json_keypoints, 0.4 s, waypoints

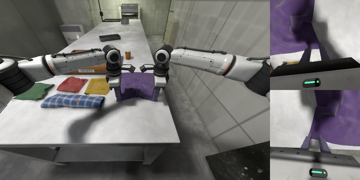R 511 -120 13, -1 0 -100, 100 -10 0, 34. L 509 95 14, -1 0 -100, -100 -5 1, 33. Base. Head 0 45. Camera 151 0 428, 71 0 -71, 0 -100 0
{"right": {"points": [511.9, -119.9, 133.4, 484.3, -117.8, 13.5, 538.3, -123.1, 13.2]}, "left": {"points": [510.8, 95.2, 133.6, 482.7, 93.6, 13.9, 536.2, 96.5, 13.3]}, "base": [0.0, 0.0, 0.000], "head": [-0.001, 0.784]}

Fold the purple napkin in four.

{"right": {"points": [512.0, -119.6, 128.3, 484.2, -117.7, 8.4, 538.3, -123.1, 8.1]}, "left": {"points": [510.8, 95.2, 129.0, 482.6, 93.6, 9.3, 536.1, 96.5, 8.7]}, "head": [-0.003, 0.783]}
